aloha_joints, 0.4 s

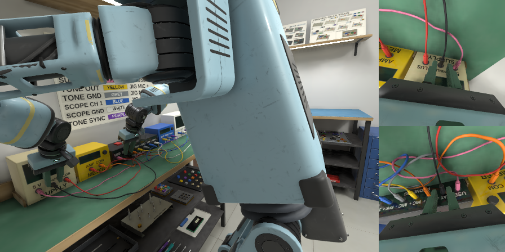R joints 105 10 -114 89 -121 64 -88, 539 -10 862, 43 1 -90, -1 100 1, 23. L joints 104 53 -111 104 55 -54 66, 540 295 862, 43 0 -90, 1 100 0, 23. Torso joints 468. Base. Camera -158 490 1143, 54 -81 -22, -84 -55 -6
[1.808, 0.931, -1.940, 1.821, 0.954, -0.934, 1.156, 0.21, 1.841, 0.176, -1.985, 1.558, -2.119, 1.110, -1.528, 0.21, 0.468, 0.000, 0.000, 0.000]

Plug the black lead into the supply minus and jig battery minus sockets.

[1.938, 1.092, -1.934, 2.032, 1.024, -1.044, 1.120, 0.37, 1.959, 0.279, -1.943, 1.813, -2.072, 1.219, -1.453, 0.37, 0.468, 0.000, 0.000, 0.000]
